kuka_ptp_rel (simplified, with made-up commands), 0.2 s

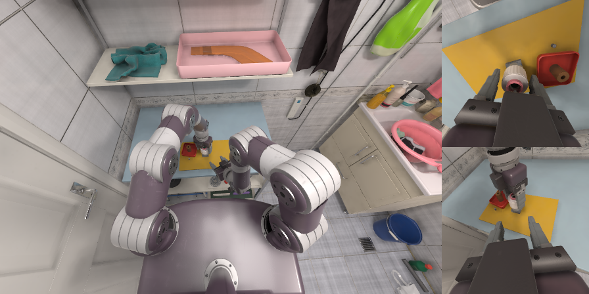R joints -31 23 81 86 0 -69 1, 389 11 964, 73 44 -52, 52 -86 -1, 54. L joints -13 62 25 64 0 30 168, 513 85 890, -1 0 -100, 42 91 -1, 64. Torso joints 858. Base. Camera 12 -1 1719, 53 -1 -85, -2 -100 0

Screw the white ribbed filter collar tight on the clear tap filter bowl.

L: PTP_REL {A1 0.04, A2 0.03, A3 -0.03, A4 -0.03, A5 0.09, A6 0.11, A7 0.09}
L: GRIP(23.9)
